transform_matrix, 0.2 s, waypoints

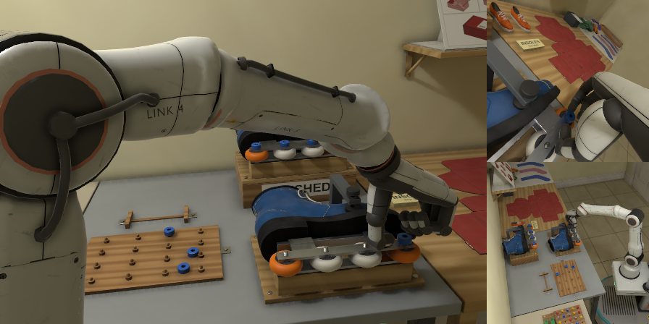R 545 -374 93, 1 -2 -100, 57 -82 2, 15, tips 25 43 154, 24 97 158, 9 62 105, -14 57 94, -30 56 85. Base. Camera -110 -239 516, 90 20 -38, 19 -98 -5
matrix: 0.820 0.572 0.007 0.545 0.572 -0.820 -0.017 -0.374 -0.004 0.018 -1.000 0.093; gripper: 0.015; thumb: 0.025 0.043 0.154; index: 0.024 0.097 0.158; middle: 0.009 0.062 0.105; ring: -0.014 0.057 0.094; little: -0.030 0.056 0.085
base: 0.000 0.000 0.000

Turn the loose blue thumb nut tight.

matrix: 0.823 0.568 0.005 0.539 0.568 -0.823 -0.008 -0.394 -0.001 0.009 -1.000 0.092; gripper: 0.012; index: 0.025 0.090 0.156; ring: -0.014 0.058 0.093
